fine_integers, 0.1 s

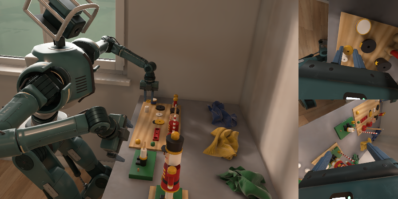R 356 -284 978, 26 63 -73, 10 73 67, 110. L 359 473 800, 0 0 -100, 100 -1 0, 30. Base. Camera 500 -1062 1501, -8 91 -41, 99 11 5
35621,-28360,97839,2741,27231,10409,11000,35870,47315,80035,22266,22077,-15,3028,0,0,0

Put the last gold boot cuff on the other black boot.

35613,-28372,97822,2742,27232,10410,11000,36235,43057,83007,22270,22101,-67,2084,-11,9,0
